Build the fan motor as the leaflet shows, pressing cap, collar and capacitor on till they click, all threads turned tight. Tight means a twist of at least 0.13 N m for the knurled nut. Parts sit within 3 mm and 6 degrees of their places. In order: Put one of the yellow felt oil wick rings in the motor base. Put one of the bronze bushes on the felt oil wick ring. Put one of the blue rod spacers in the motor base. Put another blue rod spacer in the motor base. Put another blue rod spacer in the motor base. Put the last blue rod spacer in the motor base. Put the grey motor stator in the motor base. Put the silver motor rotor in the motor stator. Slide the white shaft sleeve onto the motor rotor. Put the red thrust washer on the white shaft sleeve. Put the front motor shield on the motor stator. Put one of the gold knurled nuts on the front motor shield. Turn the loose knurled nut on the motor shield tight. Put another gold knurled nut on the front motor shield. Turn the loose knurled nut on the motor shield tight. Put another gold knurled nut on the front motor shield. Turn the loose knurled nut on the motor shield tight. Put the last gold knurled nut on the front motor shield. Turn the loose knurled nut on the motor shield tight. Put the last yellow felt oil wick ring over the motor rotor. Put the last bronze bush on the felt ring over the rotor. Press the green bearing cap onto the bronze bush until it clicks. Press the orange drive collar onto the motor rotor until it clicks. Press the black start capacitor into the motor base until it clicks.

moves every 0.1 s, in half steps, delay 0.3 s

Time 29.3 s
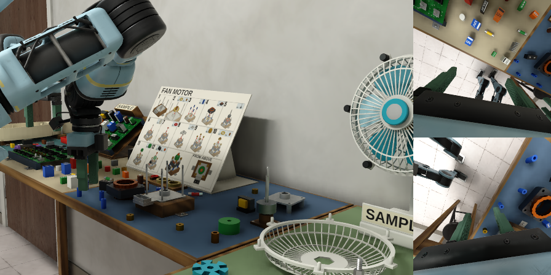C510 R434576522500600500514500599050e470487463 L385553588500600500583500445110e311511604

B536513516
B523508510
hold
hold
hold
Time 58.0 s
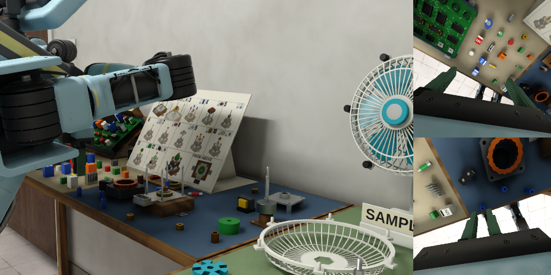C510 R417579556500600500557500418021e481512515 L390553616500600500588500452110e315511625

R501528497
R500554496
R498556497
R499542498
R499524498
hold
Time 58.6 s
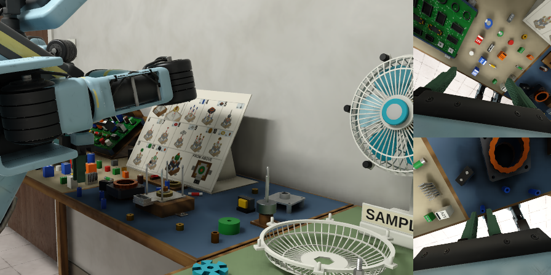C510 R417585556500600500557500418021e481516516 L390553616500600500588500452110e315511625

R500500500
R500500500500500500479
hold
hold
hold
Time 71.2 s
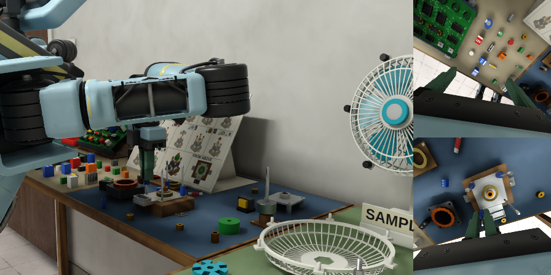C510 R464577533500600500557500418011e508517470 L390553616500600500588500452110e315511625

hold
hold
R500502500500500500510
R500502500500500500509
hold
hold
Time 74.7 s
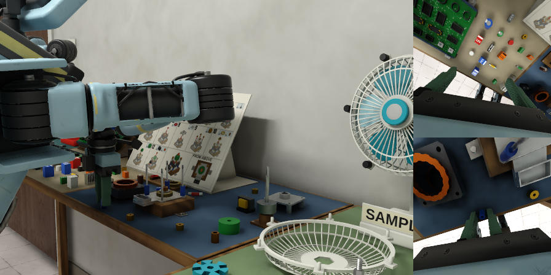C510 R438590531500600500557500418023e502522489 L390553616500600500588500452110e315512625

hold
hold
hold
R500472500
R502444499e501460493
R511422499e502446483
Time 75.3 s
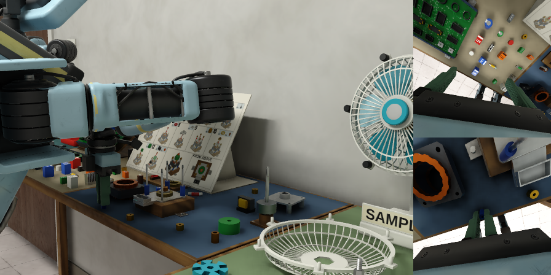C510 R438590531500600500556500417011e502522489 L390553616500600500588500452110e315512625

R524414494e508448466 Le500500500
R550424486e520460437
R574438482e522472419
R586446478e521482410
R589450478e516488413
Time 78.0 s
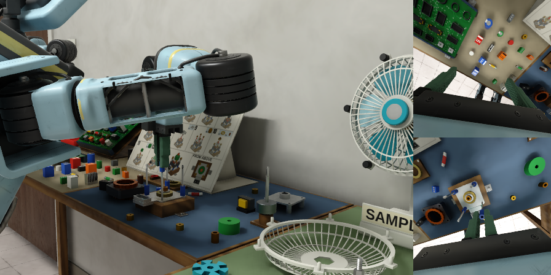C510 R475566522500600500556500417011e509513453 L390553616500600500588500452110e315512625

R500534500
R500518500
hold
hold
hold
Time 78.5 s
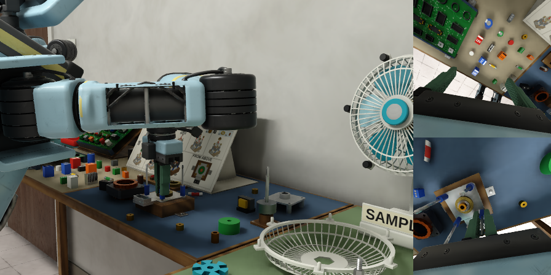C510 R475582522500600500556500417011e510520453 L390553616500600500588500452110e315511625

R500502500500498500510
R500502500500498500509
hold
hold
hold
hold
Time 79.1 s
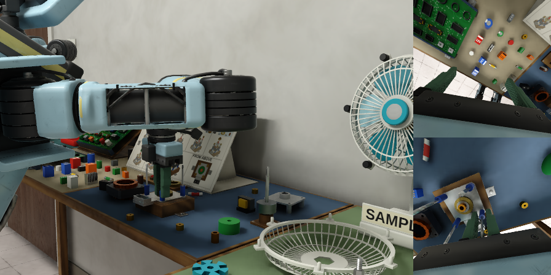C510 R475582522500600500557500418020e510520453 L390553616500600500588500452110e315511625

R500468500
R500434500
R498412501
R493408508500500500540
R475432530500500500540e493458541
R458464556498498501540e491466574
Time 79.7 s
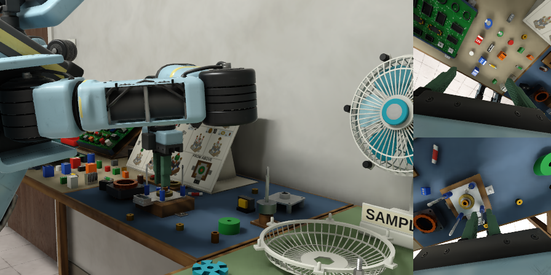C510 R475573522500600500557500418020e510517453 L390553616500600500588500452110e315511625

R440488574498498501540e485478600
R433502585500498500540
R431514586500496500540
R434526582500496500540
R444552572500498500532
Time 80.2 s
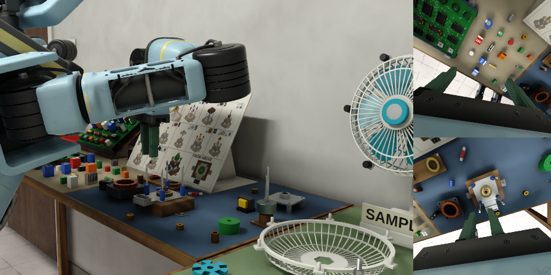C510 R464561535500600500558500418034e507507467 L390553616500600500588500452110e315511625

R454572557e472530568
R469570540503500501500
R481552524
R492526511
R497508504
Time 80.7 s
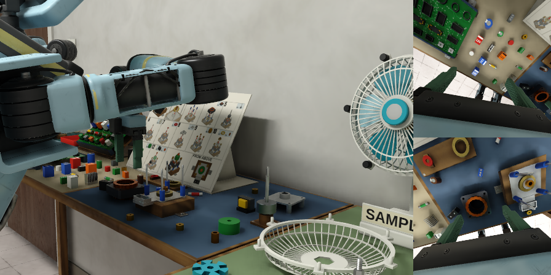C510 R449573554500600499560499420087e498512494 L390553616500600500588500452110e315511625

hold
R500500500500498500500
hold
hold
hold
R501516497
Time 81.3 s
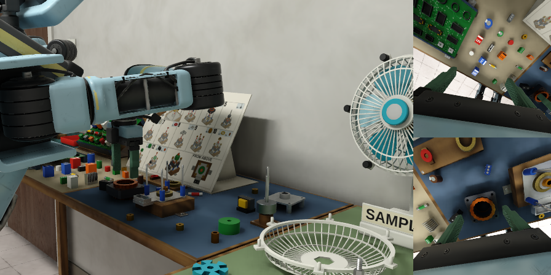C510 R447578556500600500560500420087e497515498 L390553616500600500588500452110e315511625

R501534497500498500500
R501546497
R500546500
R500538500
R500526500
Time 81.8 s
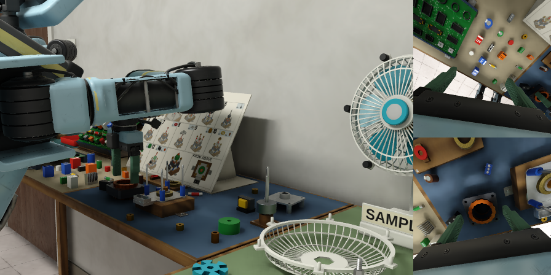C510 R447583556500600500561500421087e497517498 L390553616500600500588500452110e315511625

R500512500
hold
hold
R500500500500500500460
R500500500500500500460
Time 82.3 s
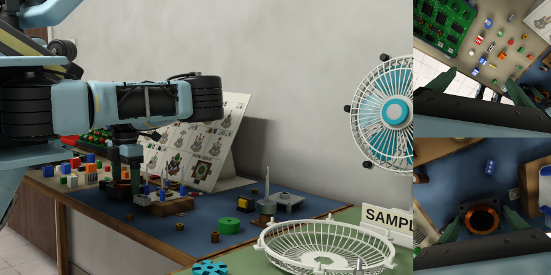C510 R447590556500600500561500421087e497522498 L390553616500600500588500452110e315511625

R500500500500500500460
R500500500500500500490
R500500500500500500490
R500500500500500500490
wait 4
R500474500
R499444498
R501416493
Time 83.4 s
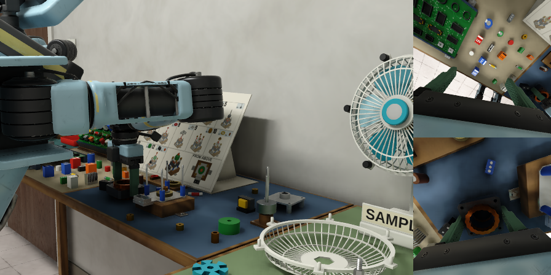C510 R447590556500600500561500421077e497522498 L390553616500600500588500452110e315511625

R503402480500498500500e505442481
R507404459500494500500e515442462
R512416439500494500500e520450445
R514428426500492500500
R514438426500492500500
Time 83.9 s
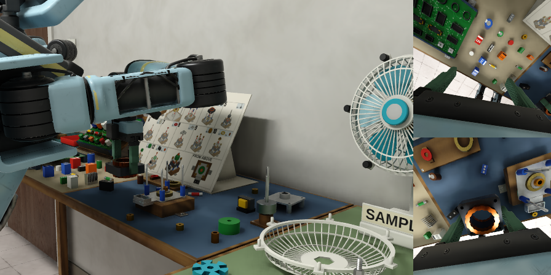C510 R448572553500600500562500421077e498514495 L390553616500600500588500452110e315511625

R510454440500494500500
R507474455500496500500
R504488477
hold
R500498500
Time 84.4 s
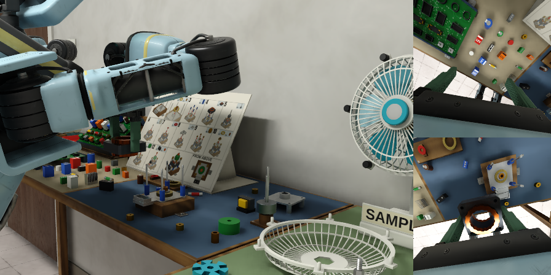C510 R451557535500600500567500426077e503504480 L390553616500600500588500452110e315511625

hold
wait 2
B502498500
B509491499
B519483499
B526476499
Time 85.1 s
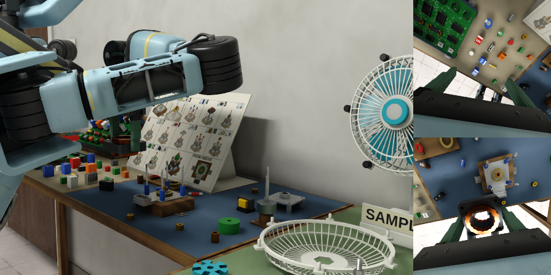C510 R451556533500600500567500426077e504504477 L390553616500600500588500452110e315511625

R507500501498500501500 B530472498
B529473498
B523478498
B514487499
hold
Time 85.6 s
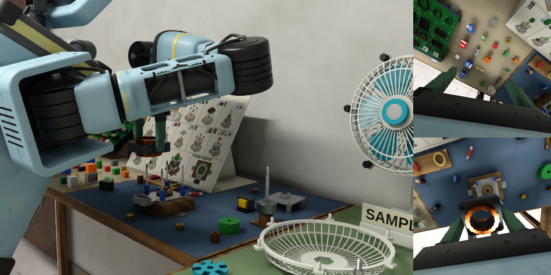C510 R468556533500600500567500425077e518504476 L407553616500600500588500452110e329511625

hold
hold
hold
hold
hold
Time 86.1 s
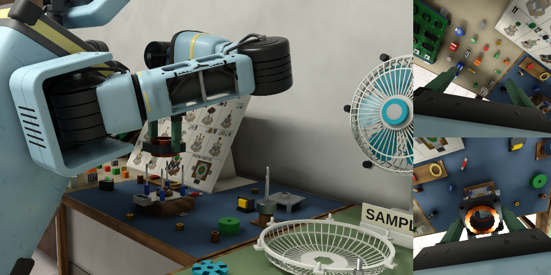C510 R475556532500600500567500425077e527504476 L414553615500600500588500452110e339510625

hold
R500510500 Le503508501
R503526501
R503528501
R501518502502500499500
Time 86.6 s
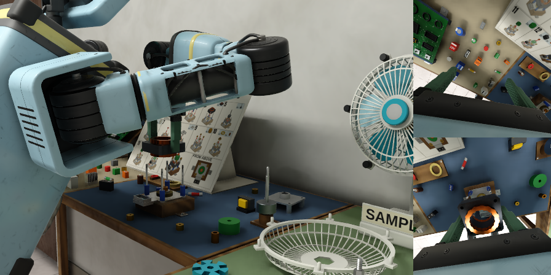C510 R475556532500600500567500425077e527504476 L414553615500600500588500452110e339511625

R500510500
hold
hold
hold
hold
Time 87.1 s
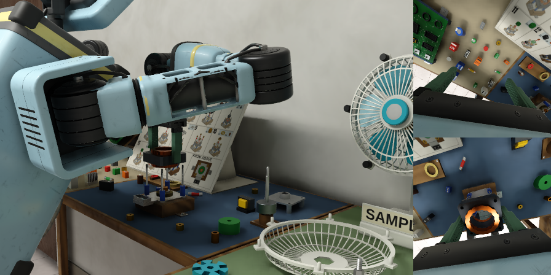C510 R475563533500600500567500425077e528509476 L414553615500600500588500452110e339512625

R498500501
R499504503500498500500
R499508503
R500510500
R499506498
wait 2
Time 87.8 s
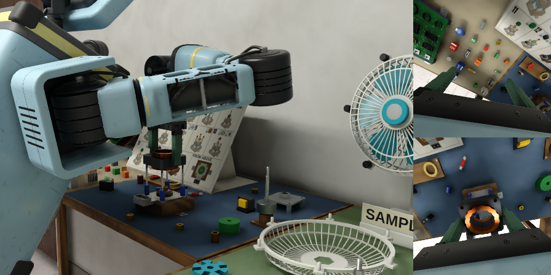C510 R475565533500600500567500426077e528510476 L414553615500600500588500452110e339512625

R500514500
R500532500
R500544500
R500542500
R498532501
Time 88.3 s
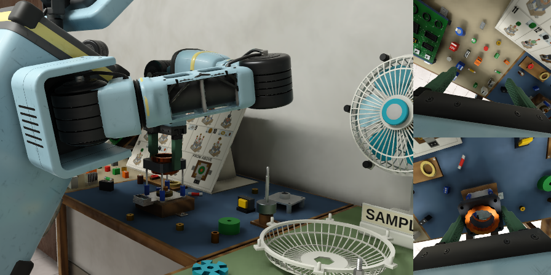C510 R475568533500600500567500426077e528511477 L414553615500600500588500452110e339512625

R498520501
R500508500
hold
hold
hold
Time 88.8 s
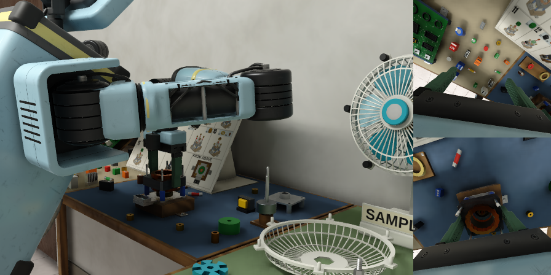C510 R475578533500600500567500426077e529518477 L414553615500600500588500452110e339512625

R500500500500500500510
hold
hold
hold
R500500500
hold
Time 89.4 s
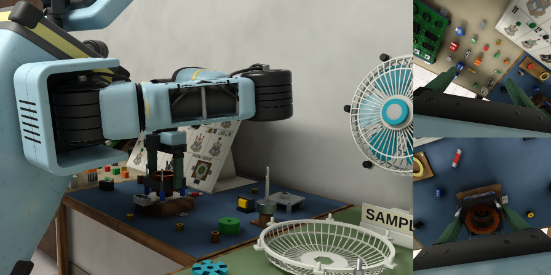C510 R475578533500600500567500426087e529518477 L414553615500600500588500452110e339512625

hold
R500472500e497474499
R500442500
R505422497
R517422490500500500460
R547444478500500500460
R575470466500500500460
R591486459498500501460e516506409
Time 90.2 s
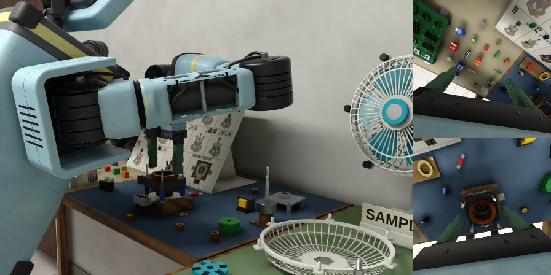C510 R476567533500600500567500426087e528511476 L414553615500600500588500452110e339512625

R597492456498500501467e510508407
R598492457e506514412
R598490457e501514419
R598490457e497510424
R597492456e494512435
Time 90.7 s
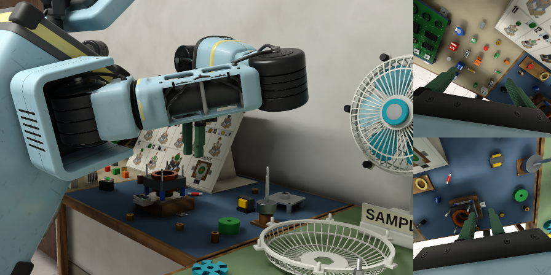C510 R495558524499600500567500426022e532510456 L414553615500600500588500452110e339512625

R597492456e492512440
R591490459e491504450
R573492466
R550496479
R525498491
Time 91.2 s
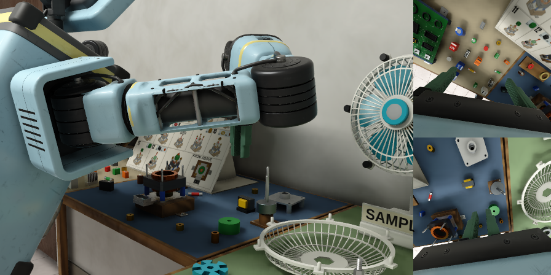C510 R522556512499600500567501426017e531514436 L414553615500600500588500452110e339512625

R508498498
hold
hold
hold
hold
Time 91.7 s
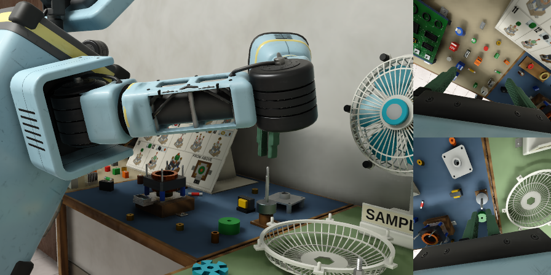C510 R534555507500600500567500426017e529514431 L414553615500600500588500452110e339512625

R501524502
R504548503
R504562503
R501564502
R500554500
R500536500
R500518500
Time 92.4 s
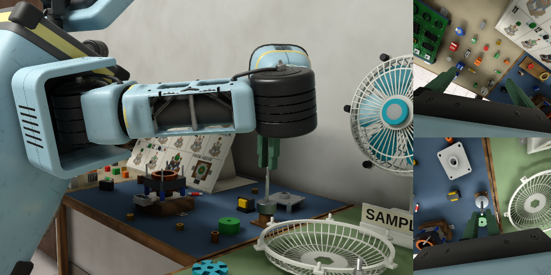C510 R534563507500600500567500426017e530517431 L414553615500600500588500452110e339512625

R500506500
hold
R500500500500502500482
hold
hold
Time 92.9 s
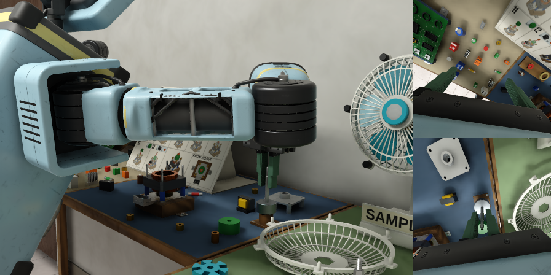C510 R534572507500600500567500426017e530521430 L414553615500600500588500452110e339512625

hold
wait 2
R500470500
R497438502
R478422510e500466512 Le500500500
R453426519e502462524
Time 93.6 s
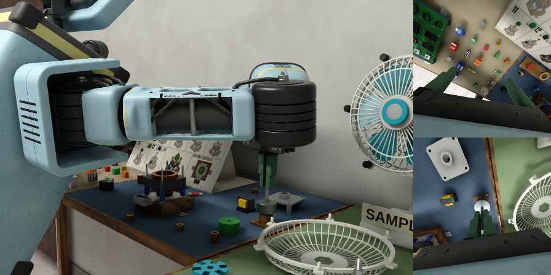C510 R534572507500600500567500425007e530521430 L414553615500600500588500452110e339512625

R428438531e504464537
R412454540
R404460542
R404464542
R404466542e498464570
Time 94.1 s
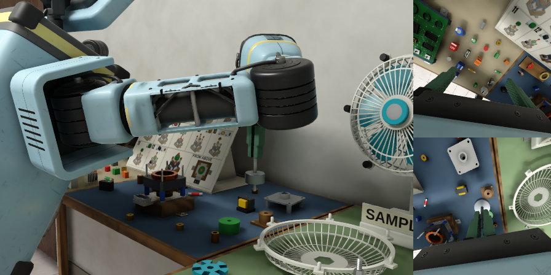C510 R525554511500600500567500425007e530513435 L414553615500600500588500452110e339511625

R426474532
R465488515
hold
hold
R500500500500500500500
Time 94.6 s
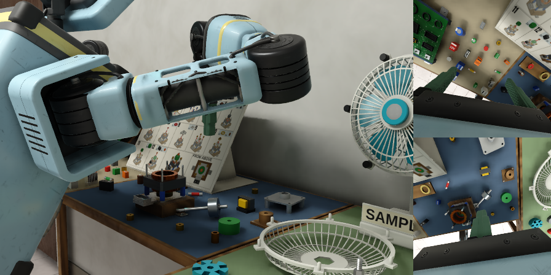C510 R501545522501600500567499425000e530504452 L414553615500600500588500452110e339512625

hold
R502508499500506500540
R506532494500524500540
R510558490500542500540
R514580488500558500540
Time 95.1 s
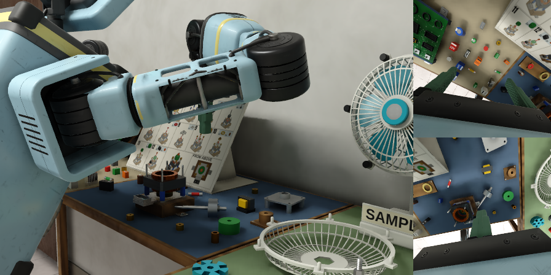C510 R499545522500600500567500425000e530504453 L414553615500600500588500452110e339512625

R516592487500568500529
R516596487503570501500e504538475
R513586486503564501500e504530477
R510564490500548500500
R506540494500530500500
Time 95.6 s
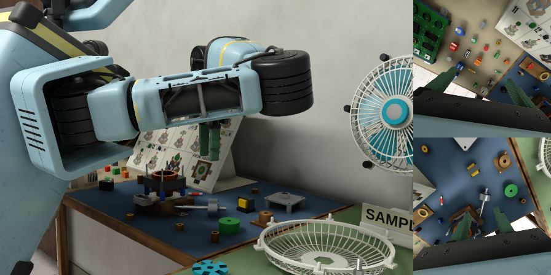C510 R502561520500600499530499405057e532512449 L414553615500600500588500452110e339512625

R502516499
hold
hold
R500500500500500500500
hold
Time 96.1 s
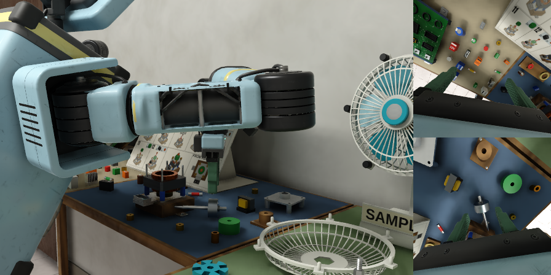C510 R505576517500600500492500400058e532518445 L414553615500600500588500452110e339512625

hold
R500520500
R501540502
R503548501
R503546501
R500540500
R500530500
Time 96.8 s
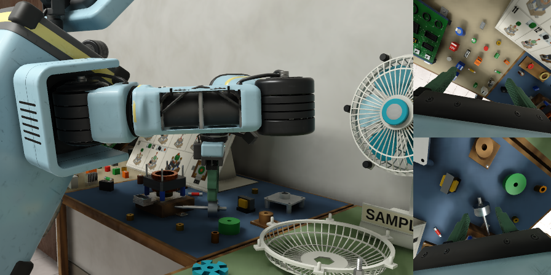C510 R505582517500600500492500400058e532520445 L414553615500600500588500452110e339512625

R500516500
R498506501
hold
R500500500500500500460
R500500500500500500460
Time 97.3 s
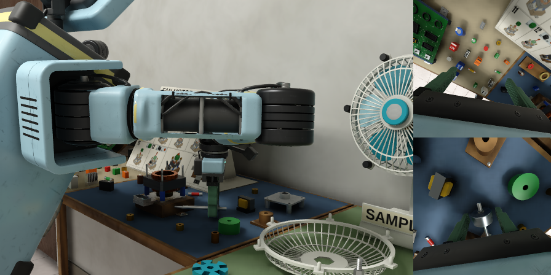C510 R505590517500600500492500400058e533525446 L414553615500600500588500452110e339512625

R500500500500500500460
R500500500500500500460
R500500500500500500490
R500500500500500500490
R500500500500500500490
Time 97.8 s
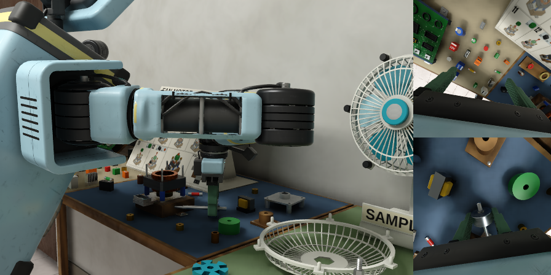C510 R505590518500600500492500400043e533525446 L414553615500600500588500452110e339512625

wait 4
R508482493500514500500
R516466487500532500500e498480476
R516468484500558500500e498480471
R515480485500578500500e497488479
R509492488500582500500
R504496491500578500500
R497498495500578500500
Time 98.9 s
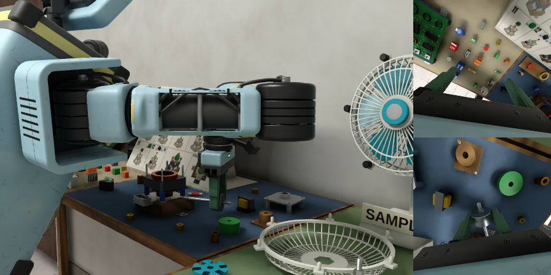C510 R508585515500600500461500408043e532522442 L414553615500600500588500452110e339511625

R492502498500580500500
R485506502500584500500e502498503
R481506503500588500500e502498508
R481508503500584500500e502500512
R483514503500572500500
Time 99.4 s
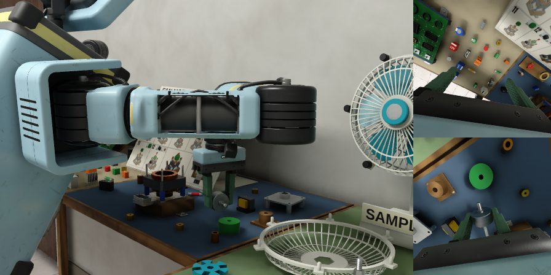C510 R507585513500600500408500460043e532523440 L414553615500600500588500452110e339512625

R489516501500546500500
R497516502500522500500
R500514500
hold
R500498500502500499500
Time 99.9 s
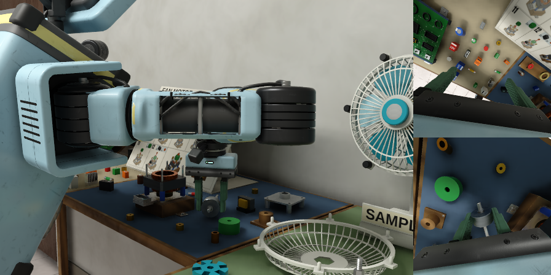C510 R503589514500600500402500520043e532524443 L414553615500600500588500452110e339512625

hold
hold
R500500500500500500515
hold
hold
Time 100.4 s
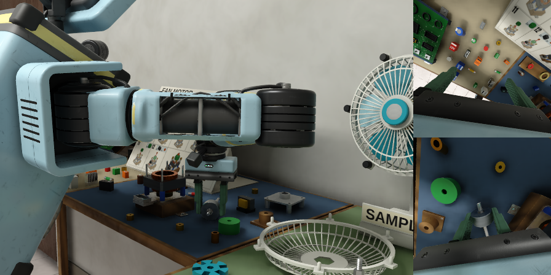C510 R503590514500600500402500522043e532525443 L414553615500600500588500452110e339512625

hold
R500496500497500502500
R500474496482500505500
R499450494467500507500
R499440498459500509500
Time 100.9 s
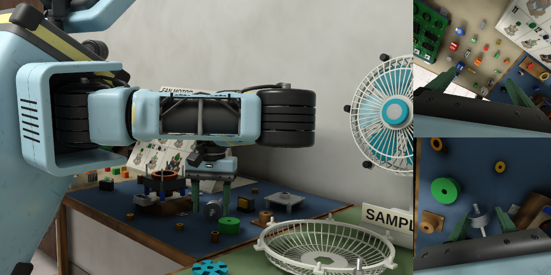C510 R503590514500600500402500522058e532525443 L414553615500600500588500452110e339512625

R501444511453500510464
R508460535449500512500e487466617
R511476558448500513500e473460641
R511486558455500509500e465464627
R508492544467500507500e467476594 Le502498499
